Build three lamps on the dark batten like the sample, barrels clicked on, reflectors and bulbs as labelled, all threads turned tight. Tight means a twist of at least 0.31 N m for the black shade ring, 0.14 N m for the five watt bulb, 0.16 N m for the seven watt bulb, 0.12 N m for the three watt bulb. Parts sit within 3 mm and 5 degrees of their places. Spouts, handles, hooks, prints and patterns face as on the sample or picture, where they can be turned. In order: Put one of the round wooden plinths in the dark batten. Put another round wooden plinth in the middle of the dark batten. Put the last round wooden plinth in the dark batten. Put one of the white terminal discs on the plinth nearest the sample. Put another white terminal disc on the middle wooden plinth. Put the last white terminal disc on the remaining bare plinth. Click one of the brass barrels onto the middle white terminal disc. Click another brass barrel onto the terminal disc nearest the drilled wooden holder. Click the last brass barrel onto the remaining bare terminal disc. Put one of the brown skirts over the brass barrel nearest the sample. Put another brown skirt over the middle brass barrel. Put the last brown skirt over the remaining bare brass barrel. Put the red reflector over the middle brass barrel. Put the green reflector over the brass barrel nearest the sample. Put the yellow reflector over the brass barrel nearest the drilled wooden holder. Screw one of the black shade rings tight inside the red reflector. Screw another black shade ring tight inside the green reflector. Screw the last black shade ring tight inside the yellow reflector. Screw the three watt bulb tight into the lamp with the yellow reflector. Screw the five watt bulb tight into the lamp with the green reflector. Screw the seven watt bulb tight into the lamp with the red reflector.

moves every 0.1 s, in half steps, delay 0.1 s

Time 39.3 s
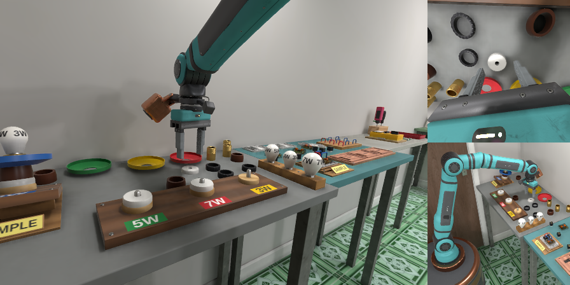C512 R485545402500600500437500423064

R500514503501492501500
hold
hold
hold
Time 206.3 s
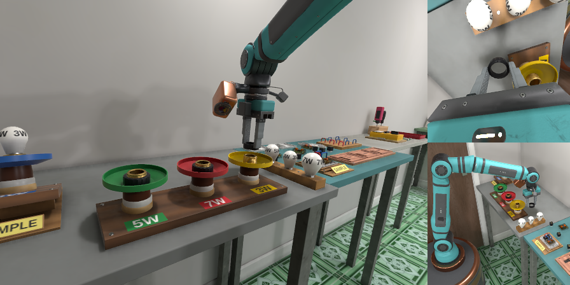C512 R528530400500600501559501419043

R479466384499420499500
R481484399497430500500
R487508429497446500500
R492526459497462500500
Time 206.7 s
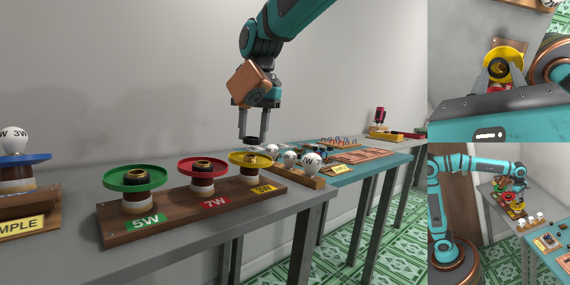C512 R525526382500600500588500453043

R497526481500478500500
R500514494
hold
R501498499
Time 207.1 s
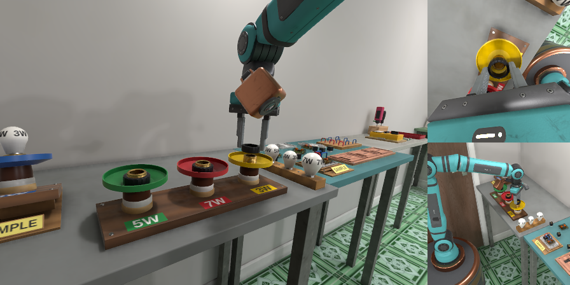C512 R525530380500600500592500462043

hold
hold
hold
R501498499
R501500499
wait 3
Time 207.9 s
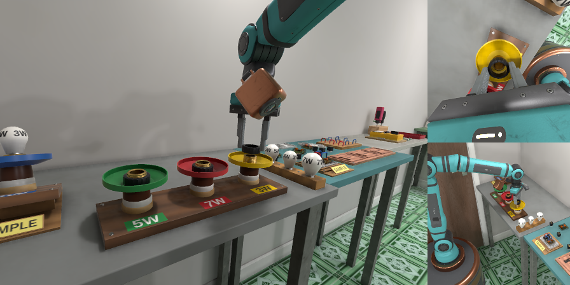C512 R525530380500600500592500462043

R500504497
R500514497
R500522497
R500524497
R500522497
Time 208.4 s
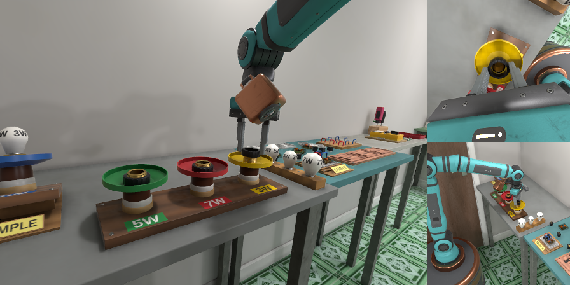C512 R525534380500600500592500462043

R500518497500508500500
R501512499500546500500
R501504499500592500500
R501500499500624500500
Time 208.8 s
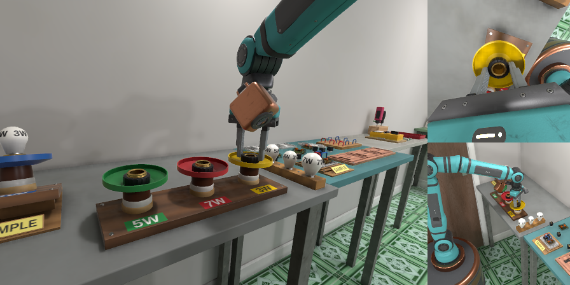C512 R525536380500600500581500442043

R500500497500636500500
R500500497500638500500
R500500497500638500500
R501500499500638500500
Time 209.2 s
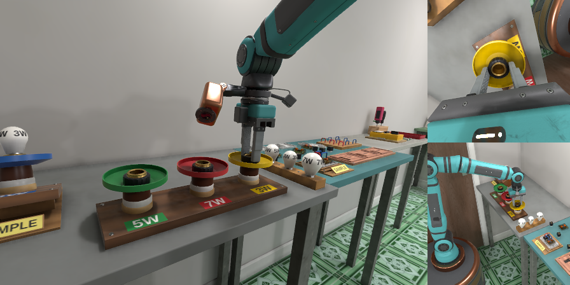C512 R525536380500600500512500401043

R501500499500638500500
R503500497500638500500
R502500496500638500500
R502500496500638500500
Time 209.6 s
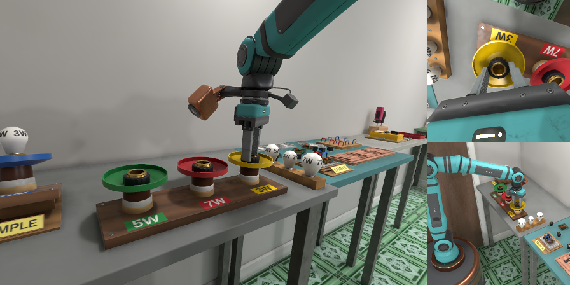C512 R525536380500600500434500425043

R502500496500638500500
R502500496499638499500
R502500496499638499500
R502500496499638499500
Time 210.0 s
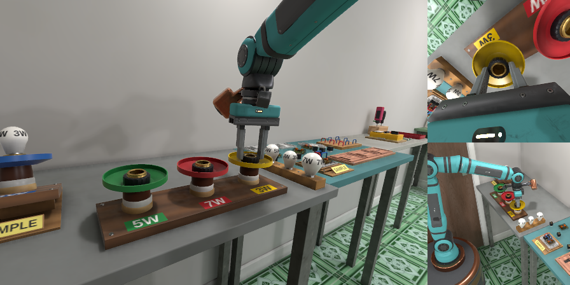C512 R525536380500600500400500498043

R502500496499638499500
R500500497499638499500
R500500497499638499500
R500500497499638499500
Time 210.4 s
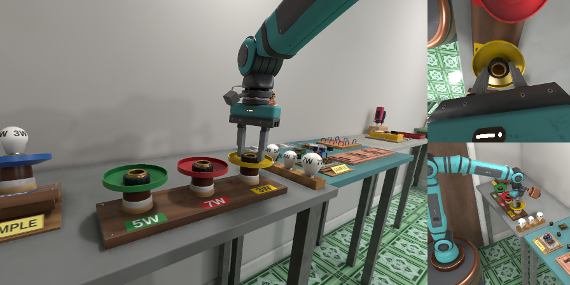C512 R525536380500600500432500573043

R500500497499638499500
R500500497499632499500
R500500497499606499500
R500500497499576499500
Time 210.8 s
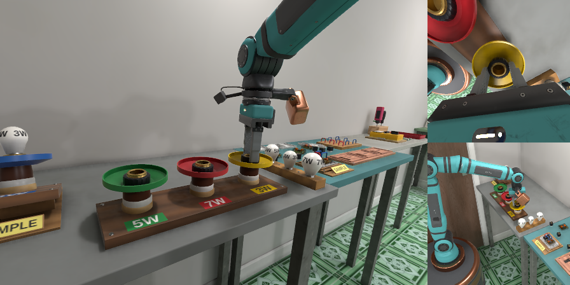C512 R525537380500600500504500600043

R500500497499556499500
R500500497499548499500
R500500497499546499500
R500500497499546499500
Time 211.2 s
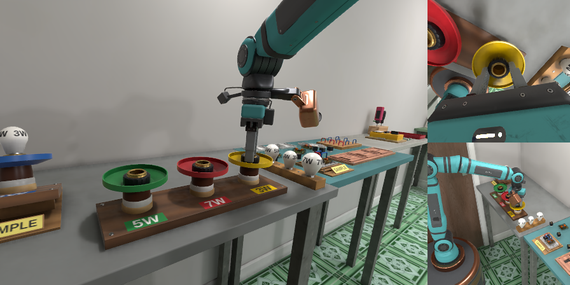C512 R525537380500600500535500594043

R500500497500564500500
R500500497500594500500
R500500497500604500500
R500500497499584499500
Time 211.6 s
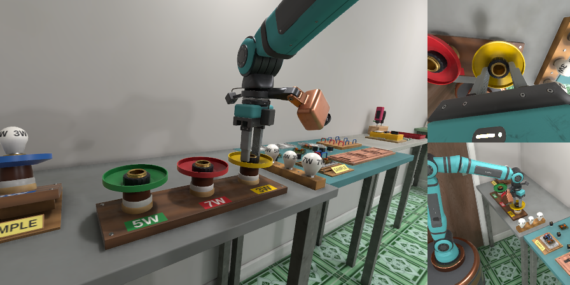C512 R525537380500600500575500566043

R500500497499548501511
hold
R500500497500506500500
hold
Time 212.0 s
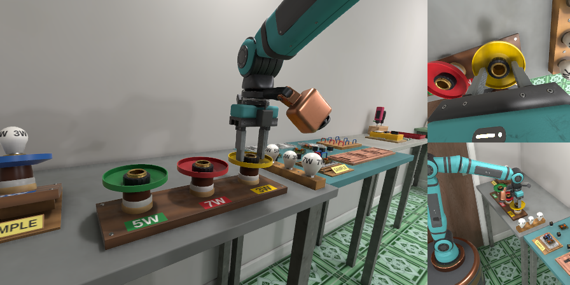C512 R525537380500600500587500549054

hold
hold
R501496499500456500500
R500496500500410500500
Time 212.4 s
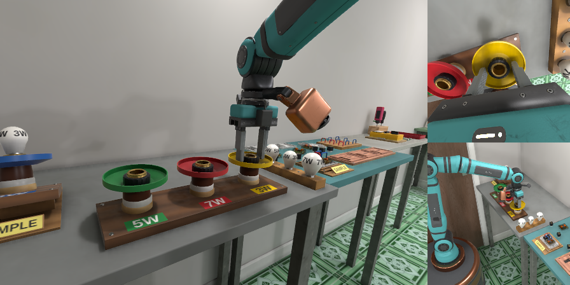C512 R525537380500600500585500553054

R500496500500374500500
R500498500500368500500
R501498499500366500500
R500498497500366500500
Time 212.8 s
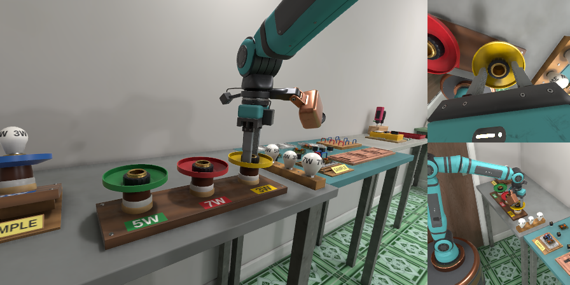C512 R525537380500600500523500597054

R500498497500366500500
R499498499500368500500
R500496500501368501500
R500496500501368501500
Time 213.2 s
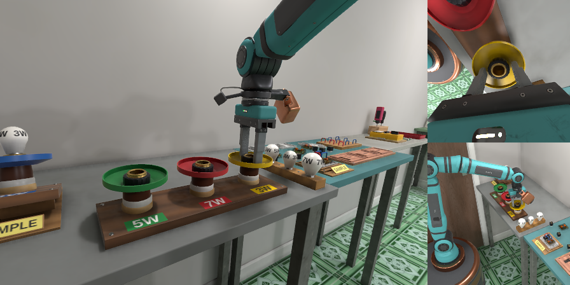C512 R525537380501600499453501588054

R501496499501366501500
R500498497500366500500
R500498497500366500500
R500498497499368501500
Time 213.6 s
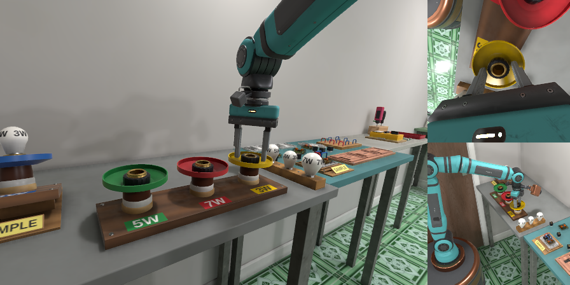C512 R525537380501600500401501516054

R501498499499368501500
R501498499500368503500
R500498500500366503500
R500496497500366503500
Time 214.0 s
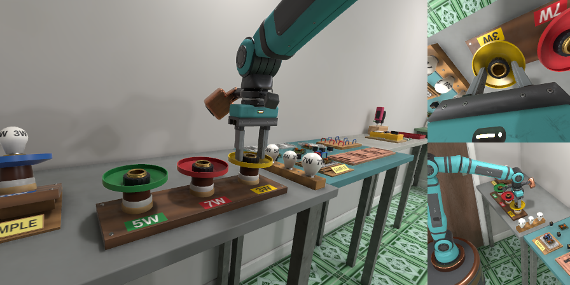C512 R525537380500600500420500440054

R499496499500366500500
R500498497500368500500
R501498499500368500500
R501498499499368501500
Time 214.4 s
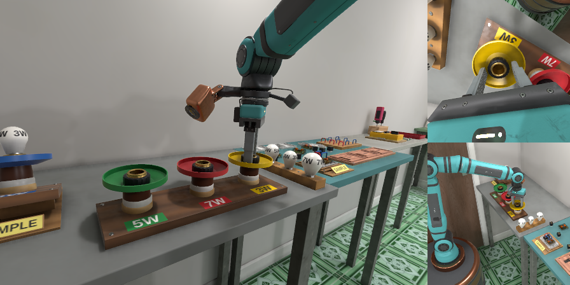C512 R525537380500600500489500401054

R501496499499366501500
R499498499499366501500
R499498499500366500500
R500498500500368500500
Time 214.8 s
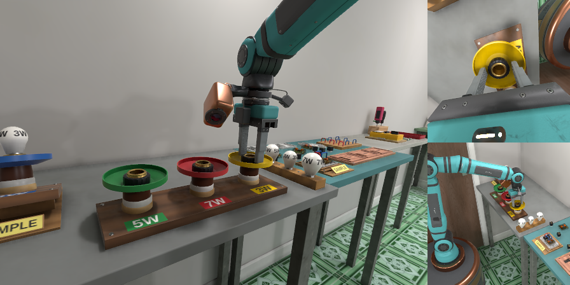C512 R525537380500600500565500424054

R501496499500368500500
R501496499499368499500
R500498497499382499500
R500498497500412500500
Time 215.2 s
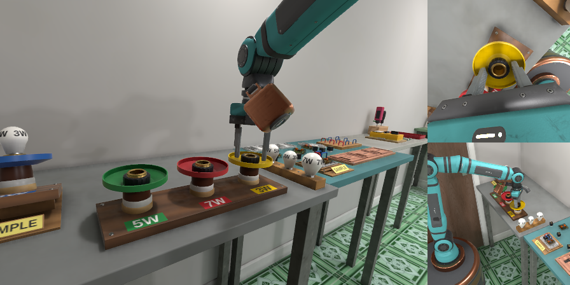C512 R525536380500600500600500493054

R501498499500448500484
hold
hold
hold
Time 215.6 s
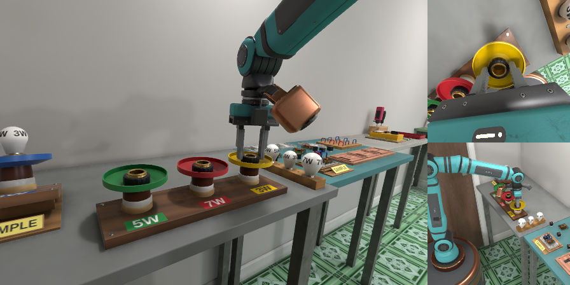C512 R525536380500600499599500517044

hold
R500498500501500499493
R500498500501500499504
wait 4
R501498499501546499500
R501498499501592499500
R501498499501628499500
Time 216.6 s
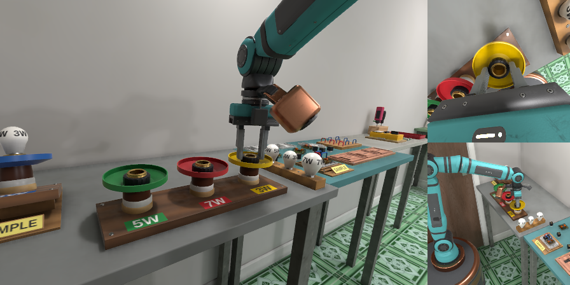C512 R525536380500600499600500504044

R500498500501634499500
R500498500501632499500
R500498500499632499500
R500498500499632499500
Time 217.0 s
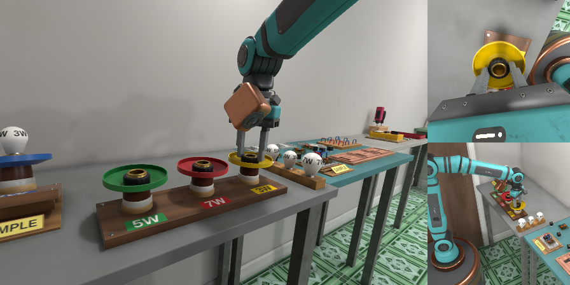C512 R525537380500600500572500430044

R500498500499634499500
R500498500500634497500
R500498500501634499500
R500498500500634500500
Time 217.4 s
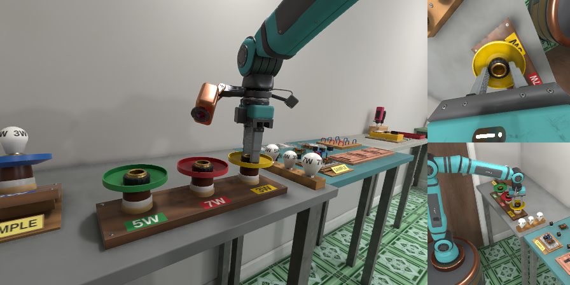C512 R525537380500600500508500400044

R500498500500634500500
R500498500500634500500
R500498500500632500500
R499498501501632499500
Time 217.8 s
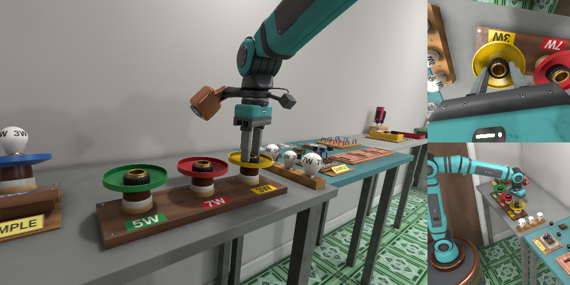C512 R525537380500600499426500433044

R500498500501632499500
R500498500501634499500
R500498500501634499500
R501498501501634499500
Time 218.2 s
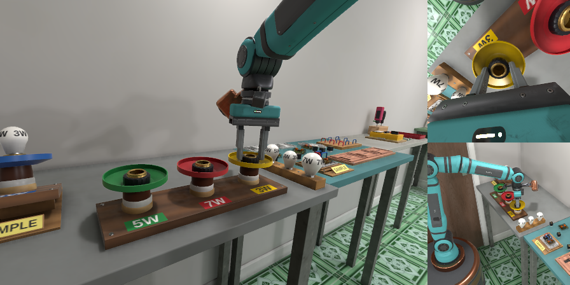C512 R525537380500600499400500508044

R501498501501634499500
R501498501501632499500
R501498501500632497500
R501498501500632497500
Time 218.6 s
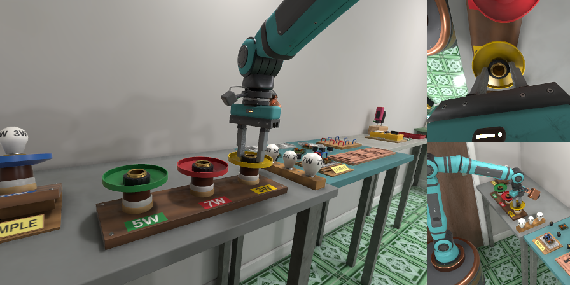C512 R525537380499600499437500578044

R500498500500634497500
R500498500500634497500
R500498500500634497500
R501498499499634499500
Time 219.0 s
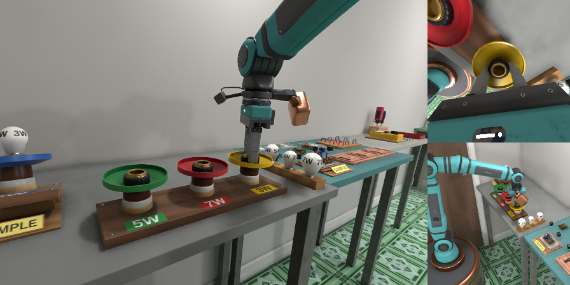C512 R525537380500600500514500599044

R501498499499632499500
R501498499499618499500
R501498499499586499500
R501496499500550500510
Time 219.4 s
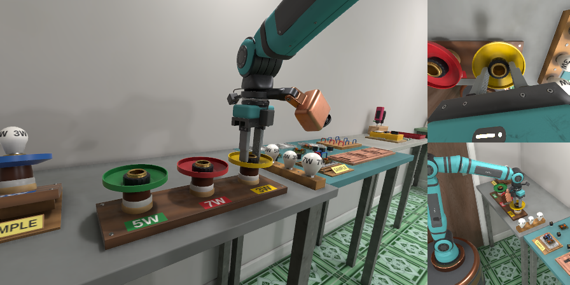C512 R525537380500600500579500561044

R501496499500522500500
hold
hold
hold
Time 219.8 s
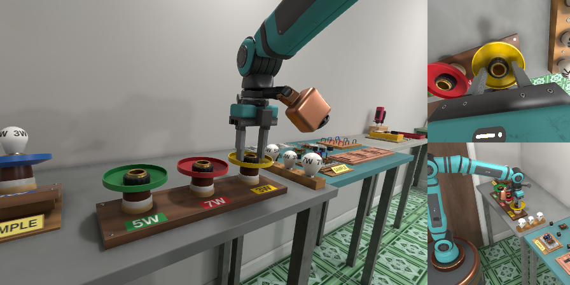C512 R525537380500600500588500548054

hold
R499498499500454500500
R499498499500410500500
R500498500500374500500
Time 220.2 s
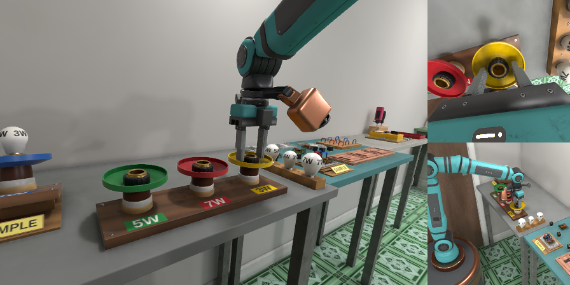C512 R525537380500600500575500567054

R501498499500368500500
R501498499500366500500
R500498497500366500500
R500498497500366500500
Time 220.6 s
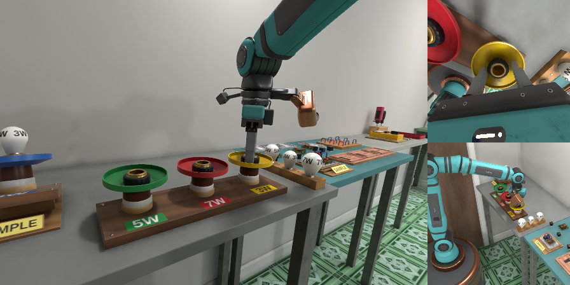C512 R525537380501600499503501600054

R500498497501366501500
R500498497501366501500
R500498500500366503500
R500498500500368500500
